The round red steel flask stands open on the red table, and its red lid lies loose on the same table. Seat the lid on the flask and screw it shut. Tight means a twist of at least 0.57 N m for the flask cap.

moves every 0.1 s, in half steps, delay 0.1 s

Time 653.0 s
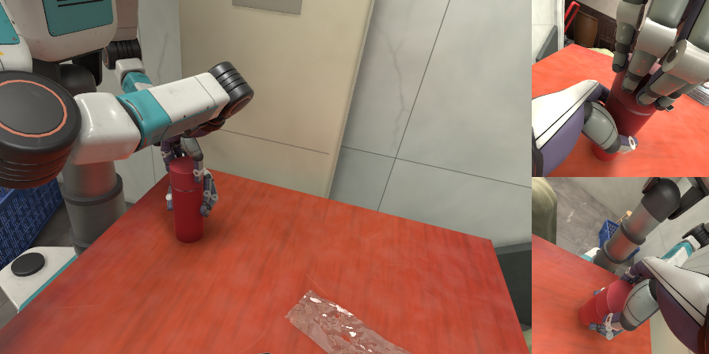C533 R466597404503600497415504552059t515506624i521579623m504581623r487576619l473571607e441542332 L469622403490552415401499510058t515492623i521419623m505419623r488417619l472424607e403567506

R500500500 Lt500455484l501502500
hold
hold
Ll501500500
R498502500500512498500
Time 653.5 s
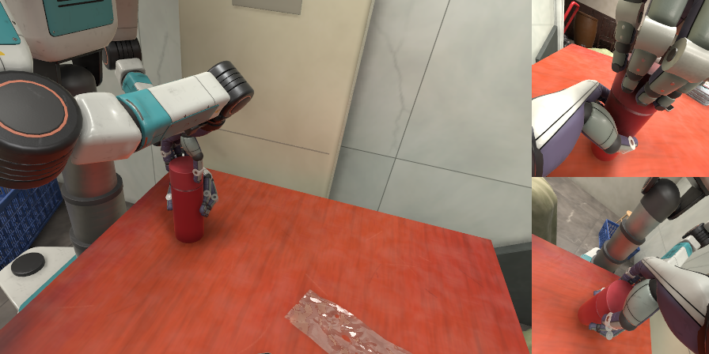C533 R466597404503600497415504552059t516506624i520580623m503582623r487576619l473571607e441542332 L469622403490552415401499511058t515492623i522419623m505419623r488417619l472424607e403567507

R498502502500534498500
R497504505500562500500
R497504507500588500500t501549483m501479495 Ll500503500
R497504509500602500500
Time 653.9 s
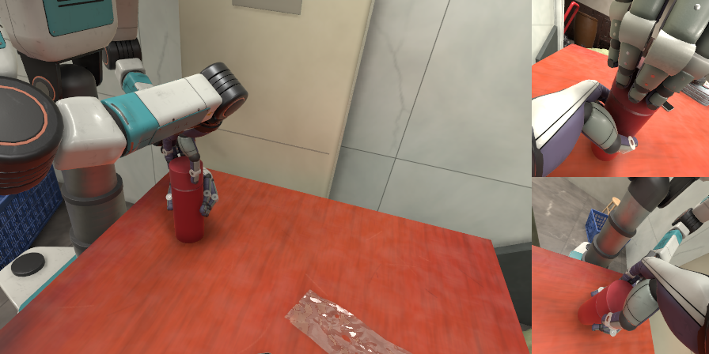C533 R466597405502600496431504572059t517506624i520579623m503582623r487576619l473571607e435543329 L469622403491552415401499511058t515492623i522419623m505419623r488417619l473423607e404567506

R499504508500604500500 Ll500501500
R501506510500604500500
R503506510500606500500
R505504507502606500500
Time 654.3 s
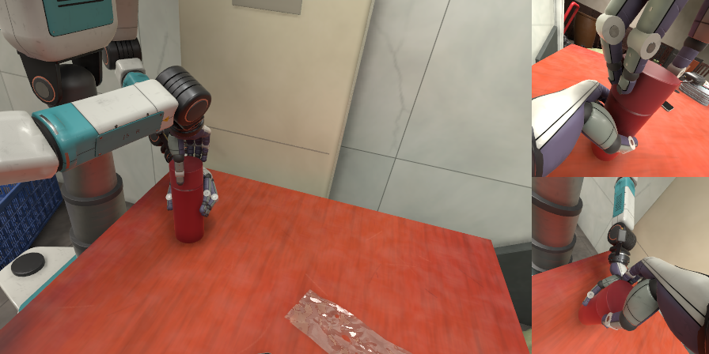C533 R466598407499600495502505600059t516506624i520579623m503582623r487576619l473571607e418546322 L469622403491552415401499511058t515492623i522419623m505419623r488417619l472424607e404567507

R505506505502606498500 L500500500
R507506505500606498500e418562557
R507504505500606500500
R509504503502606500500
